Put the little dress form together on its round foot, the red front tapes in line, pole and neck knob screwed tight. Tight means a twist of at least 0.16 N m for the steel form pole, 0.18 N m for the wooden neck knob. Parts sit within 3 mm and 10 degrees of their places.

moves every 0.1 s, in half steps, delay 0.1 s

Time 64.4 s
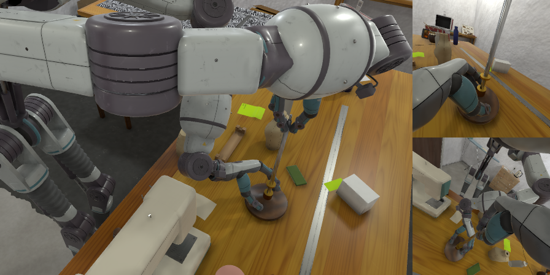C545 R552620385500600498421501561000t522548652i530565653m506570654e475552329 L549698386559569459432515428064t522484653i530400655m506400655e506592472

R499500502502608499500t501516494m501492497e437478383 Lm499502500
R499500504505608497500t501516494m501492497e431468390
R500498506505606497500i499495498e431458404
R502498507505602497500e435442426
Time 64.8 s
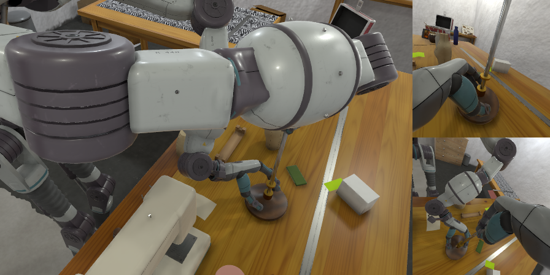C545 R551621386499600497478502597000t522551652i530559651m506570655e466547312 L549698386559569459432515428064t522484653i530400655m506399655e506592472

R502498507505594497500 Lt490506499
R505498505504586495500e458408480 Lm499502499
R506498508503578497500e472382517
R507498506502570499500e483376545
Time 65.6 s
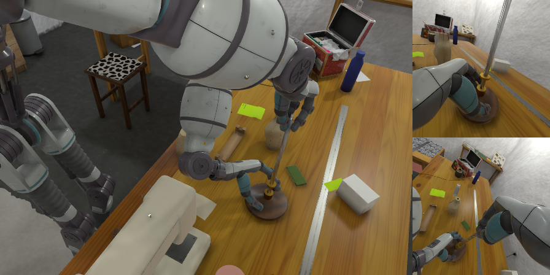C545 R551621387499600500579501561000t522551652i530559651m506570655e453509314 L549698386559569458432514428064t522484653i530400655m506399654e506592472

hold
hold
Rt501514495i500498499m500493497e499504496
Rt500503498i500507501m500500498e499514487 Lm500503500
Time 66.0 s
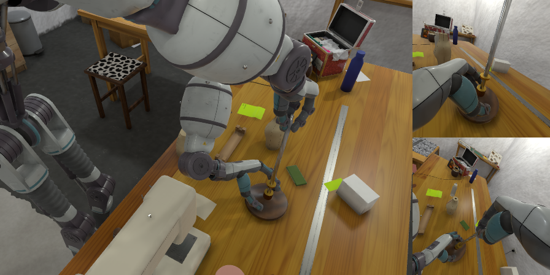C545 R551621387500600500580500559000t522551652i530559651m506570655e453507315 L549698386559569458432514428064t522484653i530400655m505399654e506592472

R506498500500496500500t499491501i500515503m500507499
R506498500500492500500t499486502i500516503m500509500 Lt491507499
R507502498500474500500t500488501i500518503m500508501 Lm499503500
R505506497499456502500i500509501
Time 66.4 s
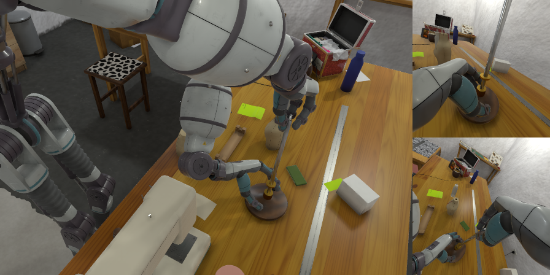C545 R551620388500600500578500563015t521540653i530574654m505577654e453514309 L549698386559569458432514428064t522484653i530400655m506400654e506592472

R503508490499442502500t500498500i500503500m500501500
R503502490500432500500e513624462
R502504494501426502500t500501500e522608489 Lt491506499
R501504498501416502500 Lt491506500
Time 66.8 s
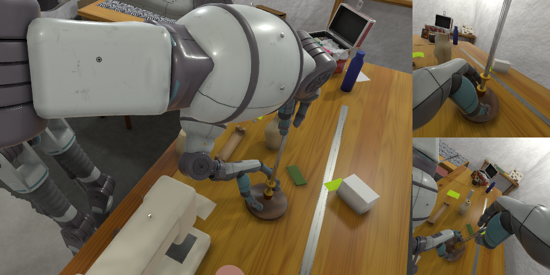C545 R551620387501600499544500590023t521536653i530580654m505579655e455539300 L549698386559569459432515428064t522484653i530400655m506399654e506592472

R501506498499406502500e552576545
R503506497499396502500
R505504497499392504500e573540597 Lt491506499m499503500
R505506497499390504500
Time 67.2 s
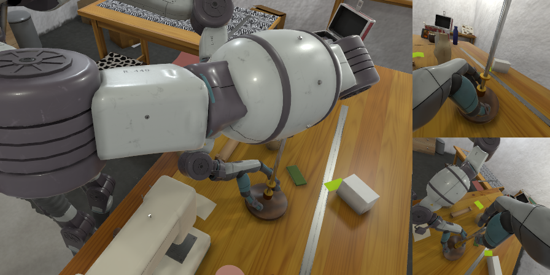C545 R551620386502600500476500597022t522537653i530579654m505579655e466553312 L549698386559569458432514428064t522484653i530400655m506399654e506592472

R506502500497390503500e568514622
R504502501497390503500e560496628
R504500501495390503500e551486624 Lt491505500
R504502501495390503500
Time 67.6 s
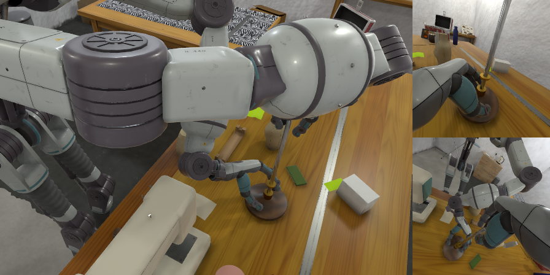C545 R552620385501600502415500552022t522537653i530579654m505579655e478553335 L549698386559569458432515428064t522485653i530400655m506400654e506592472

R506502502495390503500e528486588
R506502502495408503500
R506498502496430501500e508472539
R502502499498458501500 Lt492505499
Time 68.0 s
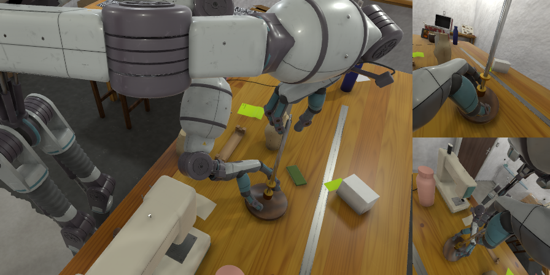C545 R553620386500600501401501485022t522537653i530579654m505579655e482550348 L549698386559569458432514428064t522484653i530400655m506400654e506592472

hold
hold
R502502499498500499500
hold
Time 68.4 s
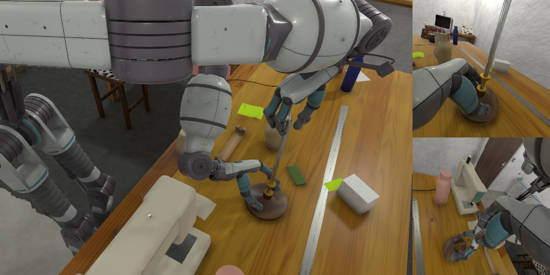C545 R553620386500600501404500472022t522537653i530579654m505579655e482549349 L549698386559569458432515428064t522484653i530400655m506399654e506592472

hold
Rt500501500m500499500
R502502499500502500500t500504500i500496500m500495500
R502502499500504500500t500505500m500495500 Lt492505500
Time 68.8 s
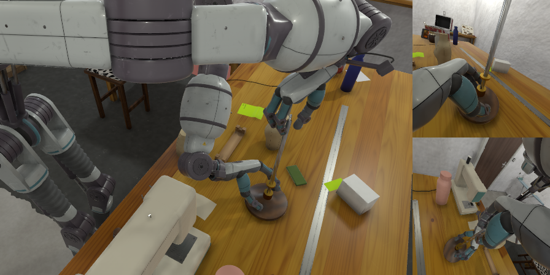C545 R553620386500600500404500473020t522538653i530579654m505578655e482549349 L549698386559569458432515428064t522484653i530400655m506400654e506592472

R502502499500504500500t500505500i500496500m500494500
R502504499500506500500t500504500i500495500m500494500
R502502499500512500500t500504500m500494500
R502502499499528502500t500504500i500495500m500494500e499506498
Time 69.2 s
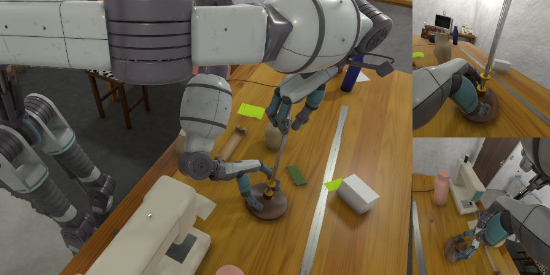C545 R552620386501600500403501478008t522544653i530573655m505570655e482550348 L549698386559569458432514428064t522484653i530400655m506399654e506592472

R502502499502548501500t500504500i500495500m500499499
R501504498502574501500t499500500i500495500e491512464
R499504496502594501500i500495500
R499504496502606501500t500505498i500498499m501497499e473506416
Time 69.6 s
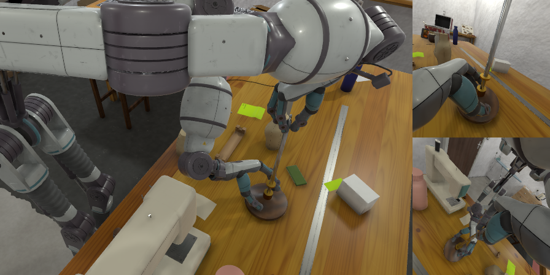C545 R552620386501600499404501527003t521545653i530567655m505570654e480552342 L549698386559569458432514428064t522484653i530400655m506400654e506592472

R499504498502608501500t501514496i500494497m501494498
R500500500502608499500t502520493i499490495m501491497e450492387
R500500500504608499500t502519493i499490495m500490496e441484382
R499500502505608497500
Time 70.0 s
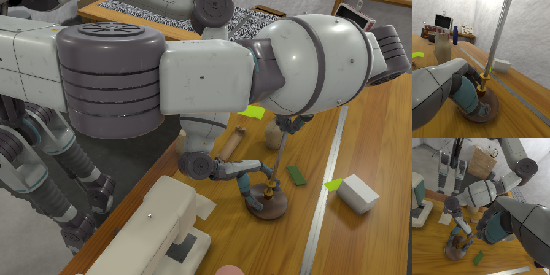C545 R551621386500600498450502587000t521549652i529564653m506569655e471550320 L549698386559569458432514428064t522484653i530400655m506400654e506592472

R501500502505608497500e429464396
R503498503505604497500i500492497m501492497
R505498505505600497500e440432438 Lt492506499
R505498505503592497500
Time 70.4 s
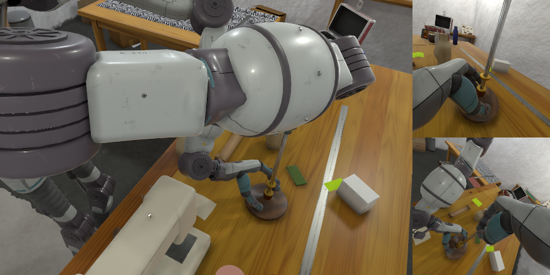C545 R551621386499600498523502597000t521550652i530562652m505568655e458539304 L549698386559569458432515428064t522484653i530400655m506399655e506592472

R505498505503582497500e464396496
R507498506503576497500 Lt492507499
R507498506501566496500e488380553 Lm500504500
R505498505501554498500e497388572
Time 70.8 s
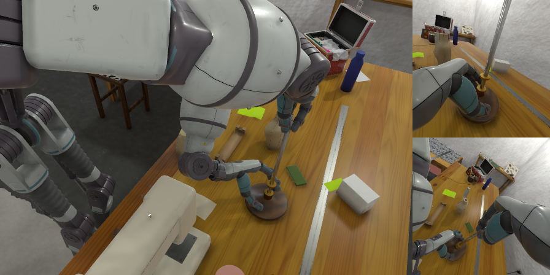C545 R551621387499600500571501570000t521550652i530561652m505568655e453516308 L549698386559569458432515428064t522484653i530400655m506399655e506592472

R503498503501532498500
R506496500
Rt503518493i499495498m501492496
hold
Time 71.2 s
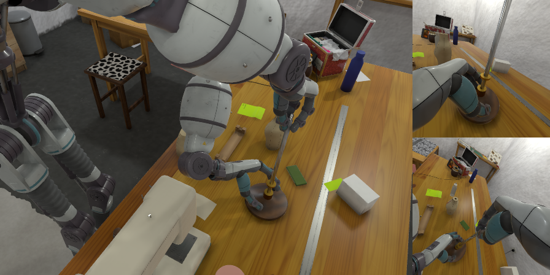C545 R551621387500600500581500559000t521550652i530560651m505568655e453507316 L549698386559569458432515428064t523485653i530400655m506400655e506592472

R506498502 Lt492505500
Rt502511496i500501500m501497497
R506498502500498500500t501497500i500511502m501505499e499514487 Lt491505500m499503500
R506498500500496500500t500488501i500518503m500510500e499528475 Lm499503499
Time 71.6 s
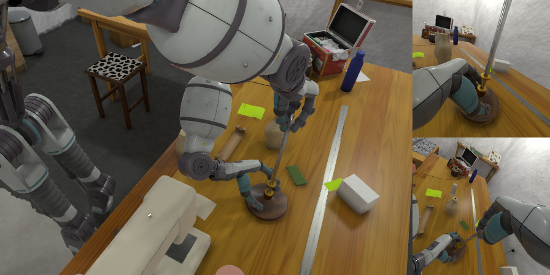C545 R551621387500600500581500559000t522550652i530562652m505570655e453507315 L549698386559569458432514428064t523484653i530400655m506400655e506592472

R506498500500492500500t500486501i500518503m501510500
R505504497499474502500t499489500i500512501
R503508497499456502500t500496501i500504501m500502500 Lm499503499
R503508490499440502500e505632437
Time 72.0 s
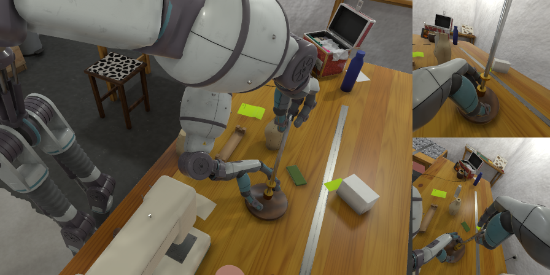C545 R551620388500600499572500569024t521535653i530580654m506580655e453515309 L549698386559569458432514428064t522484653i530400655m506400654e506592472

R503504490502432501500t500502500i500499500e513622462
R502502494502426501500e522608487 Lm498503500
R501504498499416502500
R502502499499406502500e551576547
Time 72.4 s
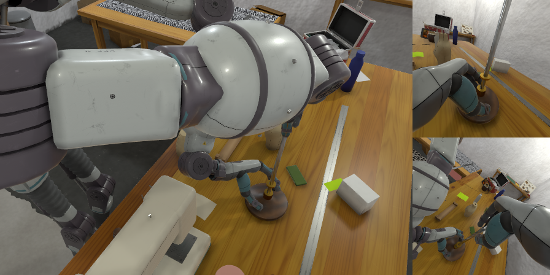C545 R551620386501600499522500597022t521537653i530579655m506579655e457544301 L549698386559569458432514428064t522484653i530400655m506399654e506592472

R503506497501398504500 Lt492506499
R505504497499392504500e571540596
R504506499499390504500
R504502501497390503500e568514622
